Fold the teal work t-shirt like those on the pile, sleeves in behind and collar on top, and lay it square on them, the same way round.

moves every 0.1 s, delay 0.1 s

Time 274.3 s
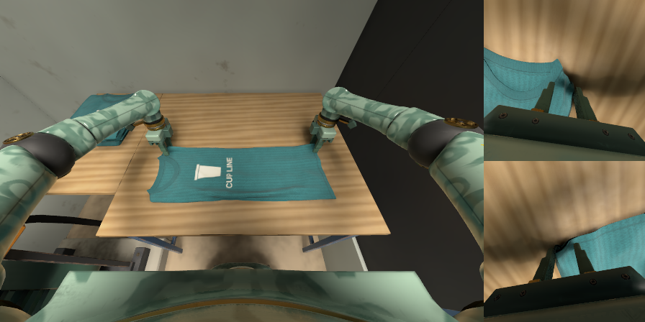C555 R576636363500600492500492400046e593558301 L422636359500600491500509600045e404563296 E500555

hold
hold
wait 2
R500496502501500500500 L500496502502500500500
R500491507504500500500 L500491507504500500500
R500485509505499500500 L500486509505498500500
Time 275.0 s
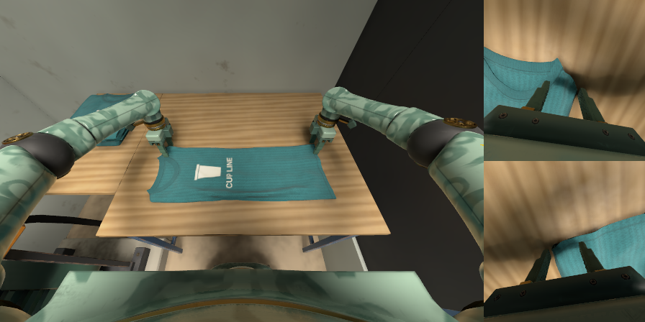C555 R576636363500600492500492400055e593557301 L423636359500600492500508600055e404563296 E500555

R499481507506496500500e511486498 L501481506506496500500
R495478503505492500500 L504478500505492500500
R490475497502487500500 L509476492502487500500
R484475493500484500500 L514476486500484500500
R480478490500484500500 L517478482500484499500
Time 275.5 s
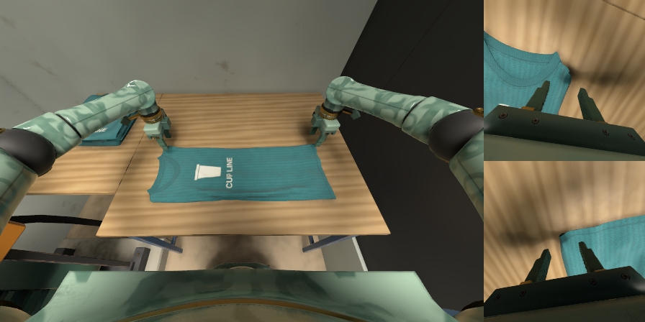C555 R573624365500600500516500401055e599550300 L425624360499600501484499599055e397557293 E500555

R478482489500484500500 L519482480500484499500
R477487489500484500500 L521487479499484500500
R478492491499484500500 L520492481499484500500
R481496493499484500500 L518497482499484500500
R483498494499484501500 L516499484499484500500
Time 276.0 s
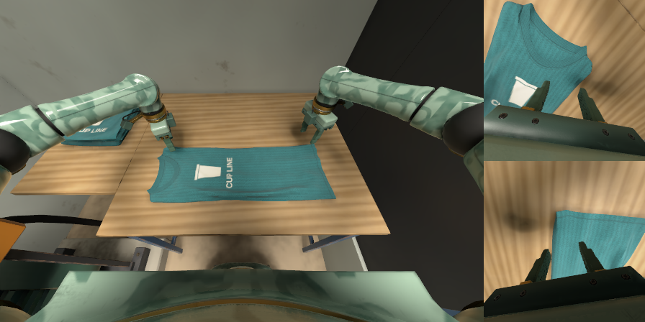C555 R562617360500600500545500411055e599547300 L436617350499600501455499589055e392553291 E500555

R485500493499484501500 L515500485499484499500
R485500493499484501500 L515500485500484499500
R485500494499484500500 L514500485500484500500
R485499494499484500500 L514499486500484500500
R486499494499484501500 L514499486500484500500
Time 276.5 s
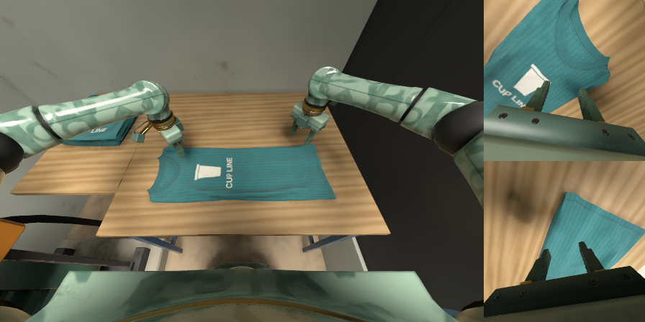C555 R553617357500600498570499429055e597549301 L444617342499600501430499571055e392552292 E500555

R486500494499484501500 L515500486499484500500
R485500494499484500500 L516500486499484499500
R484500495500484500500e492499504 L516500486500484500500
R483499495500484501500 L517499486500484500500
R482499495499484501500 L519499487500484500500
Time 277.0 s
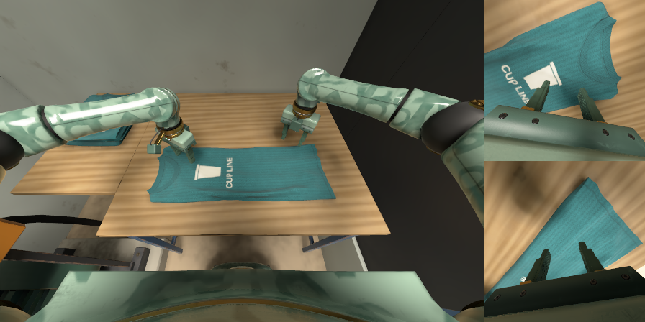C555 R545617354499600497589499454055e593549303 L453617334499600500411499546055e394550293 E500555

R481500495499484500500 L520499487500484500500
R479500495499485500500 L521500487500485500500
R476500495499486500500 L523500486500486499500
R472501495499488501500 L528501485500488499500
R467503495499490501500 L533503484500490500500
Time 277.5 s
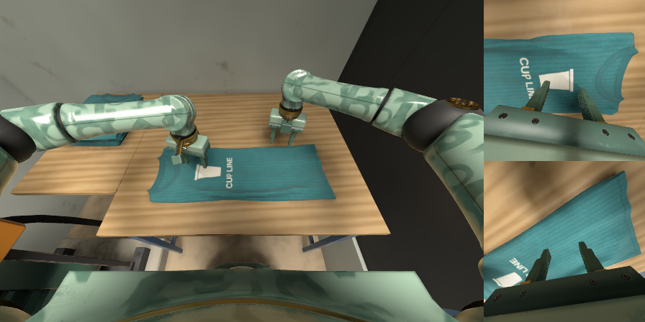C555 R533617351500600494598499481055e584551306 L465617327500600500402500519055e401550298 E500555

R463506495499491501500 L538506484500491500500
R460508495499491501500 L541508486500491500500
R460510496499492500500 L540510490500492500500
R462511498499494500500 L538511494500494499500
R465514499500496501500 L533513496500496499500
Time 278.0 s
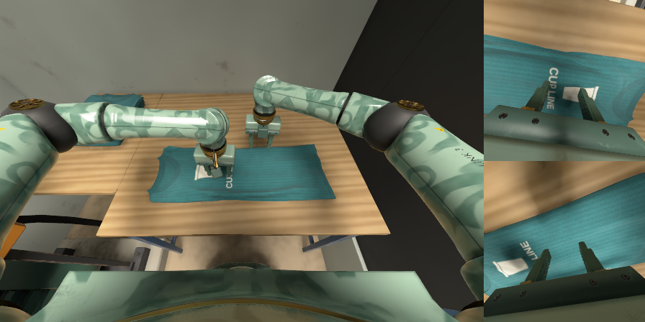C555 R512622349500600491600499498055e565555308 L486621320499600500400499503055e418552305 E500555

R470516500 L528515498
R478515500 L522515499
R484512500 L516512500
R490507500 L509507500
R496502499500500500500 L503502500
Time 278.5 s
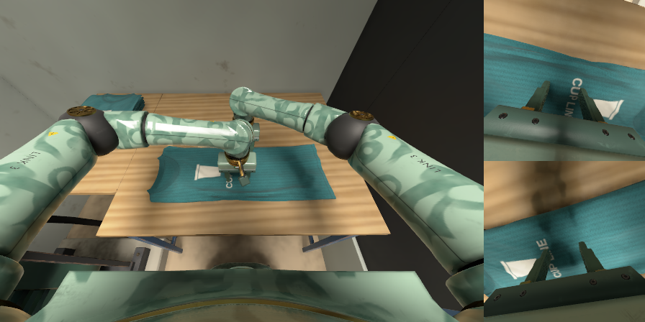C555 R499629349500600491600500500055e552560307 L498629320500600499400500500055e429557306 E500555

R500500500
hold
hold
R500502500 L500503499
R499505500501500500500 L499506499
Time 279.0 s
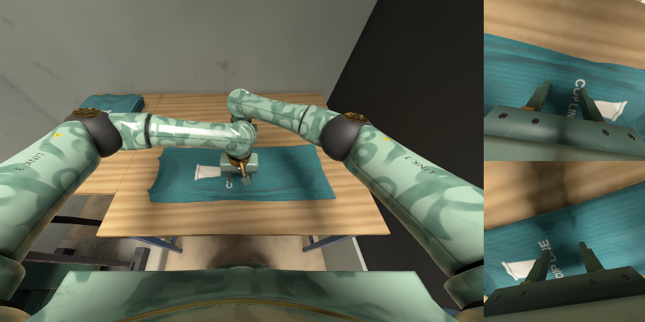C555 R499630349500600491600500500055e552560307 L499629320500600500400500500055e429557306 E500555

R499509500 L499510500
R499512500 L498513500
R498515500501500500500 L499515499
R499517500 L499516499
R500516500 L499514500
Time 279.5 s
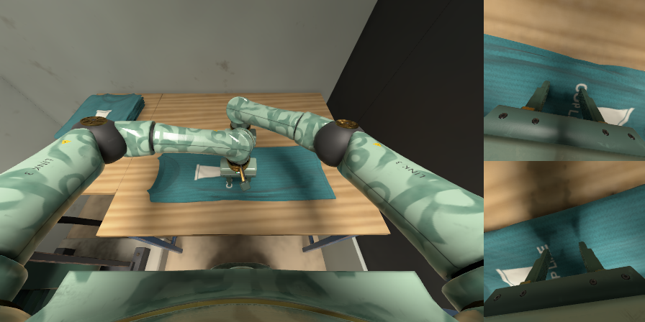C555 R498637349500600492600500500055e549564305 L498637320500600500400500500055e430562305 E500555

R500514499501500500500 L500512500
R500510499 L500509499
R500506500 L500505499
R500504500
hold
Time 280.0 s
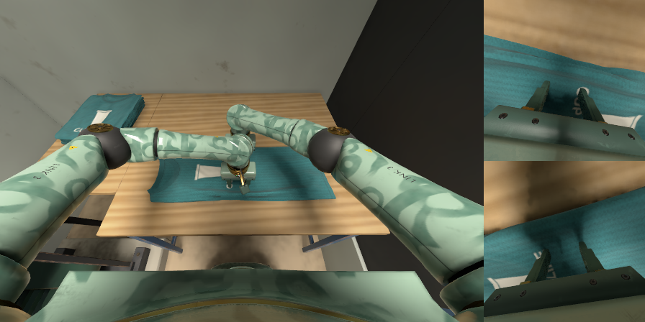C555 R498642350500600493600500500055e546566304 L498641320500600500400500500055e430565304 E500555

hold
L500503499
R500504499500500500490 L500503499500500501490
R500504499500500500490 L500503499500500501490
R501504500499500500490 L500503499499500500490
R501504500499500500490 L499503500499500500490
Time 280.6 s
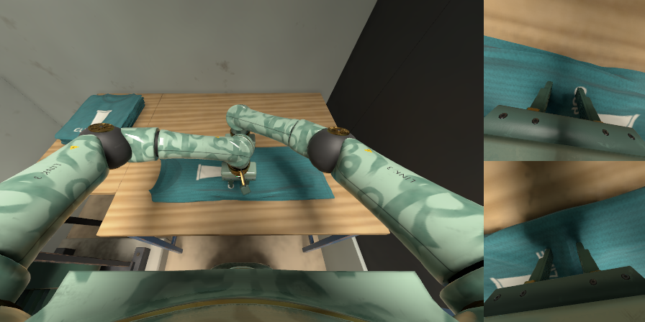C555 R498642350500600493600500501045e546566304 L498641320500600500400500500041e430565304 E500555

R500504499500500500490 L499503500500500500490
R500504499500500500490 L499503500500500501490
R501504499500500500490 L499503500500500501490
R501504499499500500490e501498501 L499503500500500500490
R501504499499501500490e500498501 L498503500500500500490
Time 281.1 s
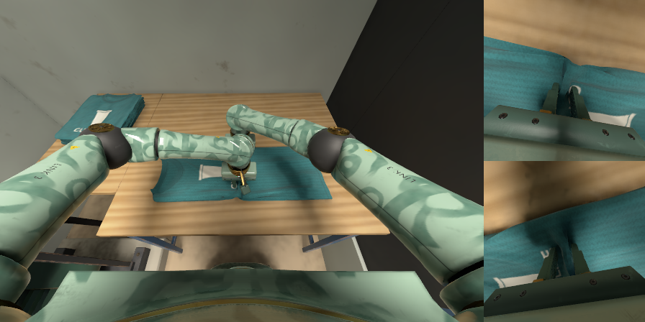C555 R498641350500600493600500501018e547565304 L498641320500600500400500500018e430565305 E500555

R500503499500501500491 L498503500499500500491
R501504499500500500491 L499503500499500501493
R501504499499500500495 L499503500500500501495
R501503499499500500495
hold
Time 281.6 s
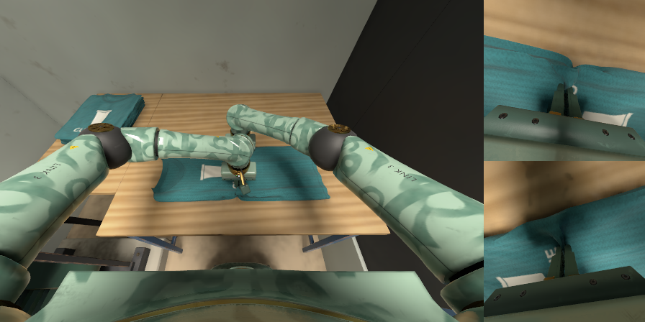C555 R498641350500600493600500500004e547565304 L498641320500600500400500500004e430565304 E500555

hold
L499503500500499500490
R500504499499500500490
hold
hold
hold
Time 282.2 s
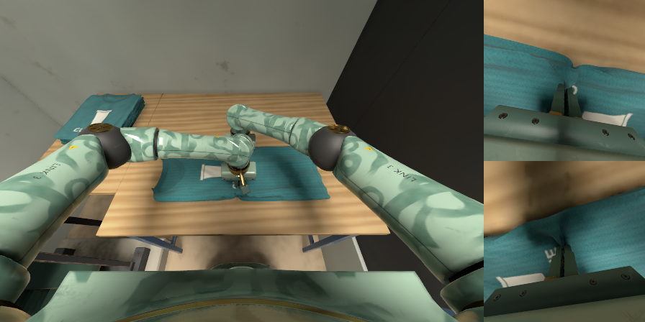C555 R498641350500600493600500500003e547565304 L498641320500600500400500499004e430565304 E500555

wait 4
R500495499 L499495500
R500488499 L499489500
R500490500 L500490500
hold
hold
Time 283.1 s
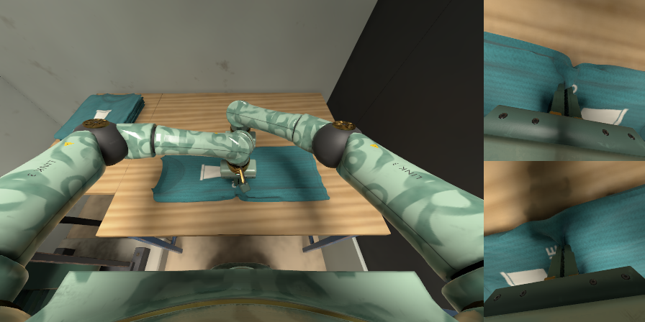C555 R498638349500600493600500500003e548563305 L498637320500600500400500499004e430562305 E500555

R500499500
hold
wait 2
R500499499 L500500499
hold
hold
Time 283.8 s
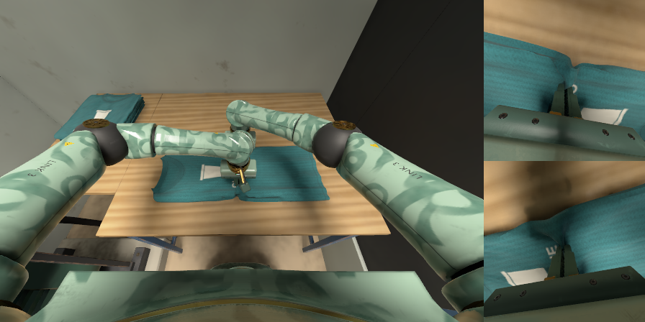C555 R498638349500600493600500500003e548563305 L498637320500600500400500499004e430562305 E500555

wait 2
R500499500501500500540 L500499500500500500540
R500497500502500500540 L500497499500500500540
R501494502503500500540 L500494498500500500540
R501492505503500500517 L500493496500500500518
R500492512504500500500 L500494491
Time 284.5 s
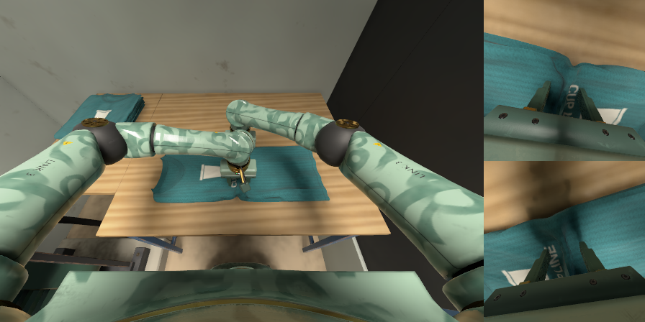C555 R498637350500600495600500500058e550562306 L498636319500600500400500499052e429562305 E500555

R500494518506500500500 L500495486
R500498521506500500500 L500498484
R500501520505500500500 L500501485
R500502513504500500500 L500502489
R500501507503500500500 L500502493
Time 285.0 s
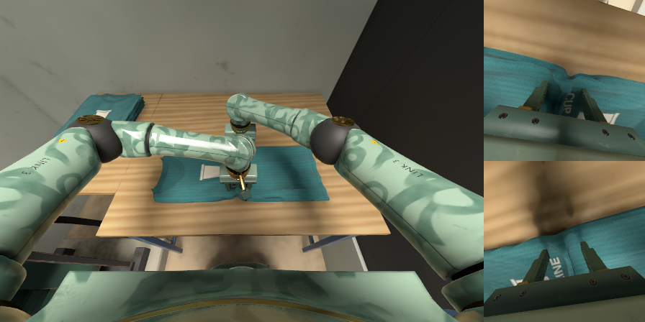C555 R498635360500600505600500500060e545561305 L498635312500600500400500499060e428561305 E500555

R500501504 L500501496
hold
hold
hold
R499504501 L499504497
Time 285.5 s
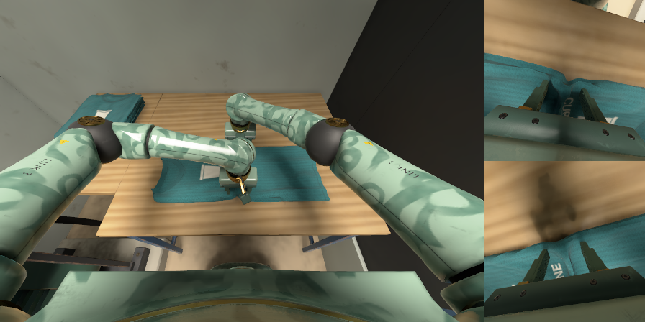C555 R498635361500600506600500501060e544561305 L498635311500600500400500499060e428561305 E500555

R498508502 L498508495
R498510501 L498510497
R499510500 L499509499
R500510500 L500509499
R500510500 L500508499
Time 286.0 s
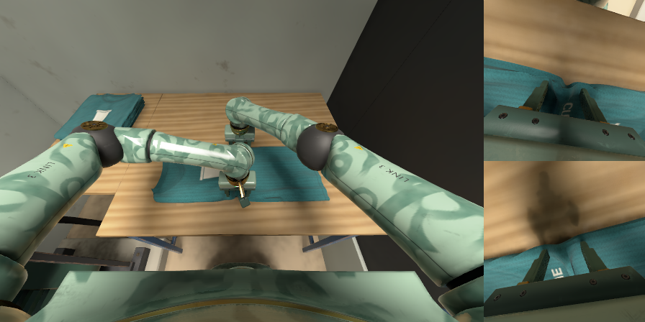C555 R497640362500600506600500500060e538563302 L497639310500600500400500499060e428564304 E500555

hold
R500503499 L499504499
hold
hold
R500503500
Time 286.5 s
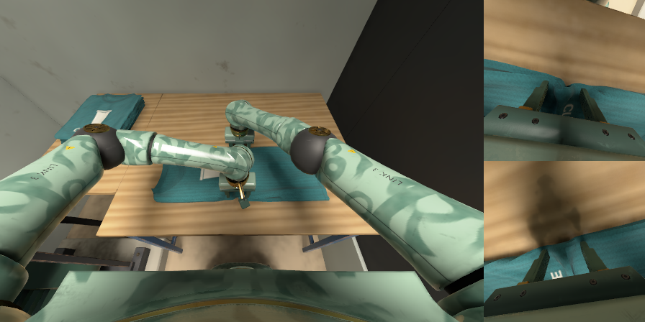C555 R497641362500600507600500501060e536564302 L497640310500600500400500499060e428565304 E500555

R500503500500500500490 L499503499499501500490
R500503500500500500490 L499503499499501500490
R500503500500500500490 L500504499500500500490
R501503499500501500490 L500504500500500501490
R501503499500501500490 L499503499499500501490
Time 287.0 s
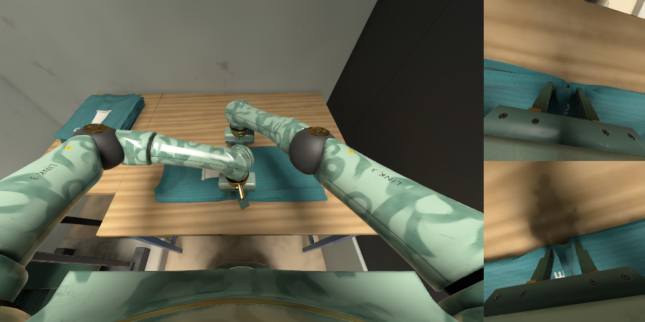C555 R497641362500600507600500501041e536564302 L497640310500600501400500500041e428565304 E500555

R501503500500500500490 L499503499499500500490
R500503500500500500490 L499504500500500500490
R500503500500500500490 L499504500500500500490
R501503500500500500490 L500503499500500500490
R501503500500500500490 L500504499499500500490
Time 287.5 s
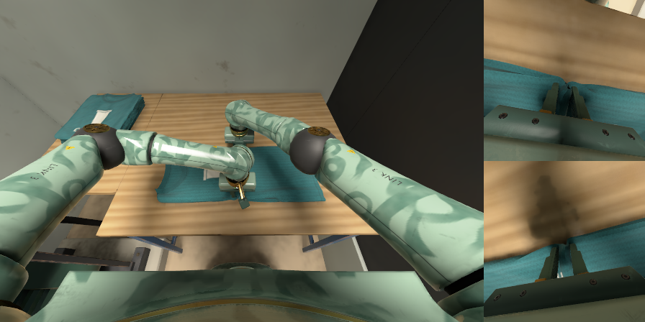C555 R497641362500600507600500500015e536564302 L497640310500600501400500500016e428565304 E500555

R501503500500500500492 L499504500499500501492
R501503499500500500493 L499503500500500501493
L499504500500500500495
R501503500500500500495 L499504499499500500495
R501503500500500500495
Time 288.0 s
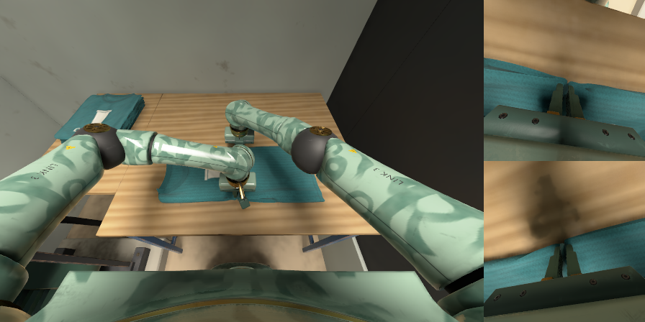C555 R497641362500600507600500500009e537564302 L497640310500600500400500500008e428565304 E500555

hold
hold
hold
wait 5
R500496499 L499497500
R500489498 L499490500
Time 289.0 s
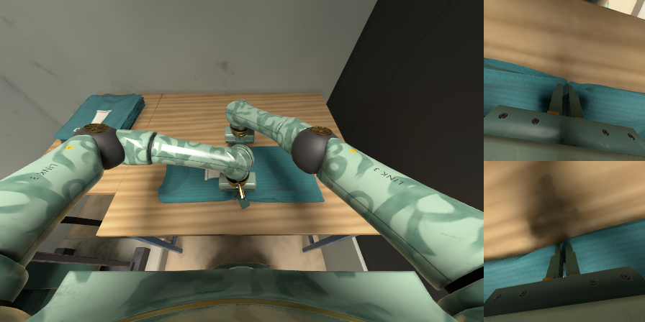C555 R497640362500600507600500500007e538564302 L497640310500600500400500500008e428564304 E500555

R501490499 L500491500
hold
hold
hold
L500500499
hold
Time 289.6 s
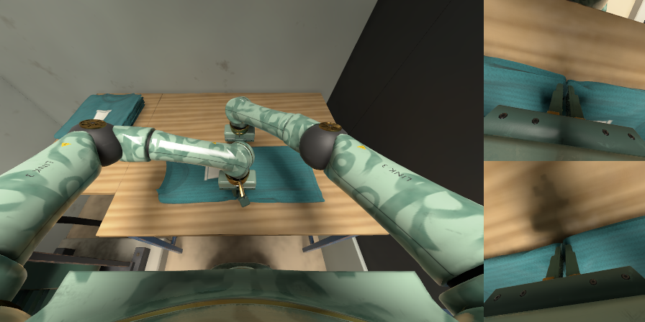C555 R497638361500600507600500500006e541563303 L497637310500600499400500500008e428563304 E500555

R500499499500500500529 L500500499501500500527
R500499500 L500499500
R500497499499500500500 L500497500
R500495497 L500495501
R500494492497500500500 L500494506
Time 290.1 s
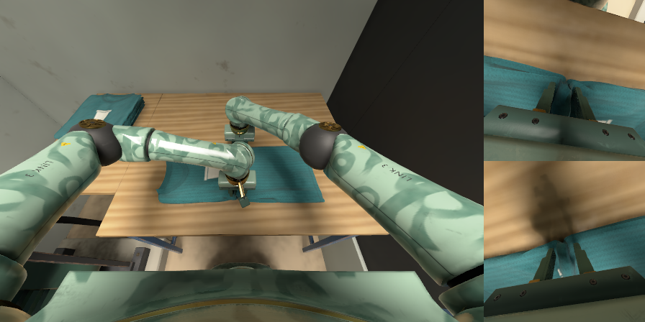C555 R497638361500600506600500500035e541562303 L497637310500600500400500500035e428562304 E500555

R500495485495500500500 L500496513
R500498480493500500500 L500498518
R500501477493500500500e511500502 L500500520
R500503480494500500500e509500501 L500503518
R500505487495500500500 L500505512500500500500
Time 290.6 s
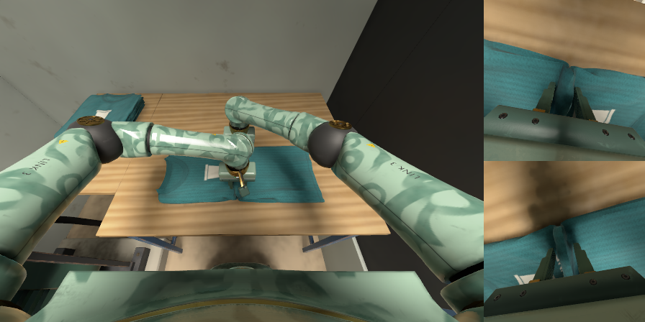C555 R497636352500600497600500500035e547563305 L497636318500600500400500500035e429561305 E500555

R500506493 L500504506
R500503497 L500502502
hold
hold
hold
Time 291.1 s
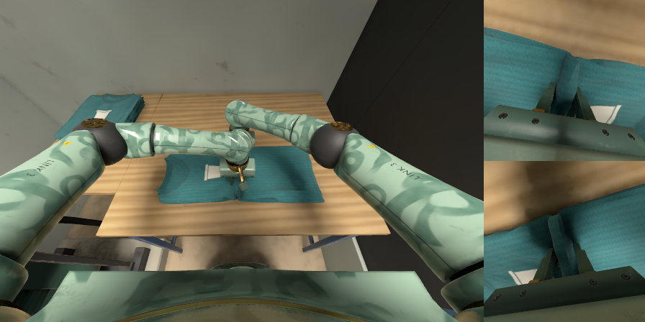C555 R497638350500600493600500500035e547564305 L497637321500600500400500500035e429562305 E500555

R500500499500500500464 L500500500500500500490
L500499500500500500490
L500499499500500500490
R500499500 L500500499500500500490
L500500500500500500490
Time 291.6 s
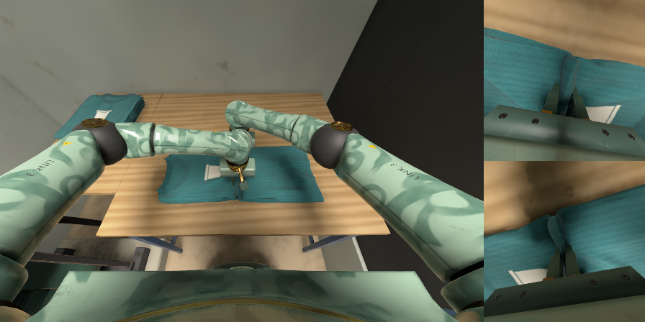C555 R497638350500600493600500500006e547564305 L497637321500600500400500500015e429562305 E500555

L500500500500500500492
L500499500500500500495
hold
hold
L500500499
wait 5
R500494500 L500495499
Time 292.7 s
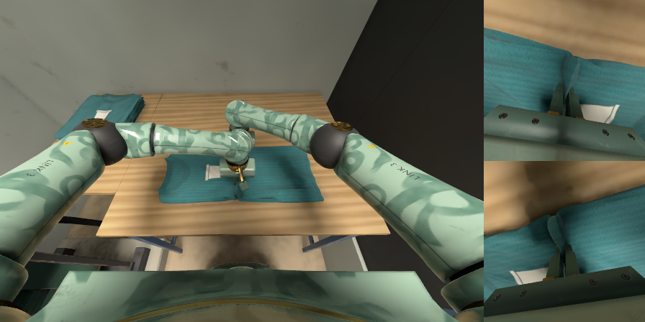C555 R497638350500600493600500500006e547564305 L497637321500600500400500500007e429562305 E500555

R499488499501500500500 L499489499
R498481499503500500500 L498481499
R496475499504500500500 L497476499
R495470500503500500500 L495472499
R493466500503501501500 L494468499
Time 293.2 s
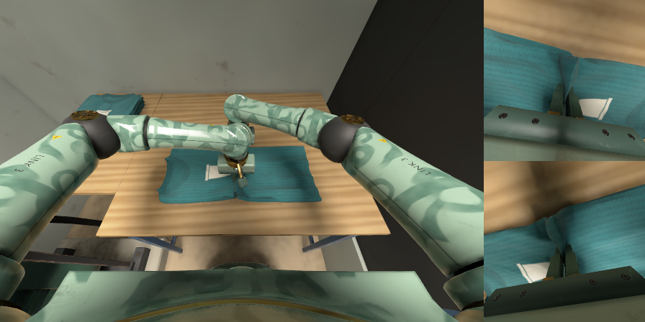C555 R496629349500600498600500500006e552558307 L496629321500600500400500500007e426555306 E500555

R492465500 L492466500500501501500
R491466499500502501500 L490466500500502502500
R489466499500502502500e496479504 L488466499499502502500
R487466500500502502500 L486466499499502502500
R486466500500502502500 L484467500500503502500
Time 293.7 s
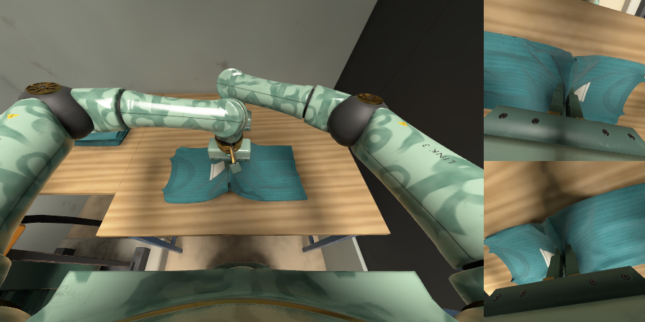C555 R491610350497600500600503497006e552547309 L490610321498600500400498503007e420542307 E500555

R486467499500502502500 L483468500500502502500
R486469499500502502500 L483468500499502502500
R485470500500503502500 L482469500499503502500
R482471501500504502500 L480471500500504503500
R479472500500505502500 L477472500500505503500e483484492
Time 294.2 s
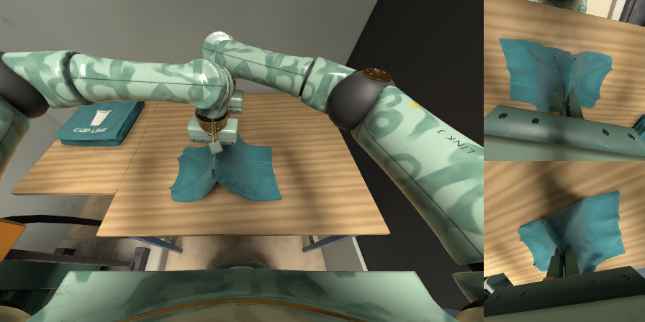C555 R484595350494600500600506493006e547540309 L482595321495600500400495507007e414531305 E500555

R477473500500506503500 L474473501500505503500
R475474500500506503500 L472474501500506504500
R476474500500506503500 L473474501500506504500
R479475500500506504500 L473475502499506503500
R484476501500506504500 L475475502499506503500
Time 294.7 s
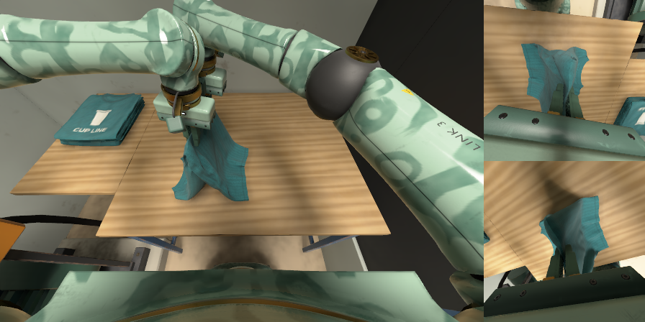C555 R470578350489599500598511482006e532531304 L466578322489599502402489518007e402520298 E500555

R489475502500507503500 L477475503500506504500
R494474502501510504500 L479475504501509505500
R496473502501512506500 L481474506502513506500
R498473503501513507500 L483473508502514506500
R498474504501514506500e506484501 L483474509502514506500
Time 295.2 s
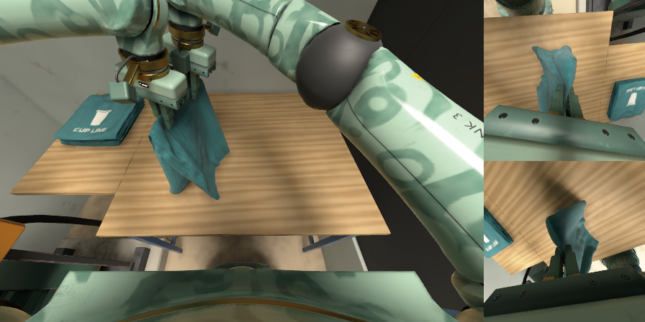C555 R465565351481598504592519465006e531524303 L454565324482598506408481536007e397513292 E500555

R498475504501514506500e506484500 L484475510502514506500
R498476504501514506500e507487500 L486477511502514506500e499495497
R499479504501513507500 L490480512503514507500
R500483506501513507500 L492484513504513507500
R501483507502512507500 L495484515505513506500
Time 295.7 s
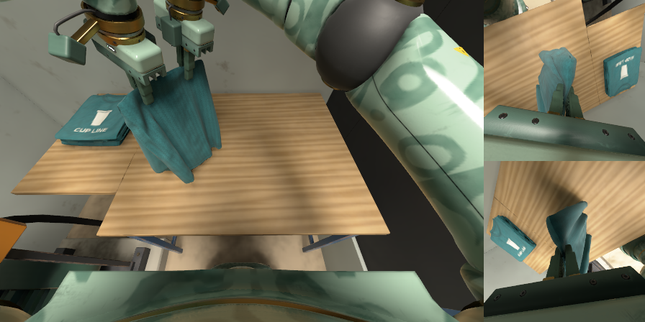C555 R464552354471595512577530443006e535517303 L447552331474595517424470557007e396510290 E500555

R501486505503511508500 L496486514506512505500
R503486505504510508500 L496487514507512505500e500498499
R505487506504510508500 L497487516507513506500
R506488507503511508500 L498488517507513506500
R506489507503511508500 L498489518507512505500
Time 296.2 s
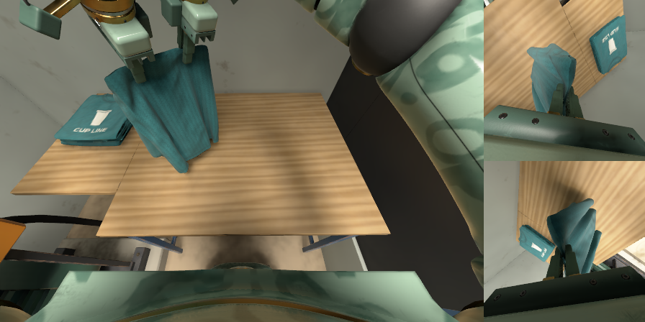C555 R465545358462589524558544431006e546515306 L444545340471590534443456569007e396511290 E500555

R507489507503510508500 L497489519508512505500
R508489508504510508500 L498490519508513505500
R508490508504510508500 L499491519507513505500
R508492508503510508500e518496500 L500493520507513505500
R507493509503511508500 L500494521507513506500
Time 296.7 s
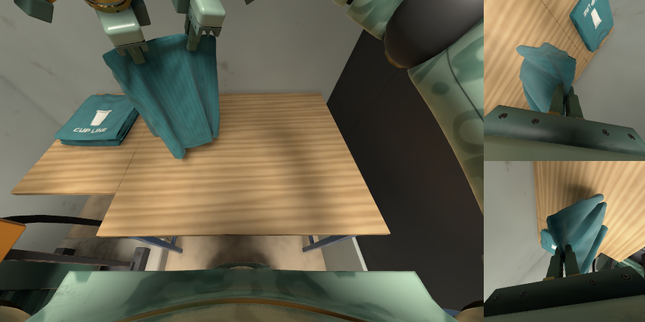C555 R469540362455581538536555425006e556513307 L443540351474582552465442574007e395519293 E500555

R507493510504511508500 L500494522508512506500
R506494510505509508500 L501495522509512504500
R505495511507508507500 L502496523510512503500e502529506
R505495512508507507500 L501496525510511503500
R505495513509506507500 L502496527511510503500
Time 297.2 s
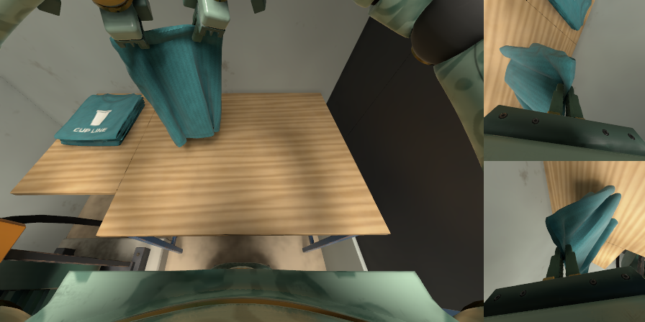C555 R472538368453571552516565426006e561513307 L444538362481572567485430570007e396529296 E500555

R506495514509506506500 L503495528512510502500e504528503
R505495515509506506500 L503496528512510502500e504527502
R505495516510506507500 L503496529512510503500
R505496517510506507500 L503496531513510503500
R505496518510507506500 L504496531513511502500
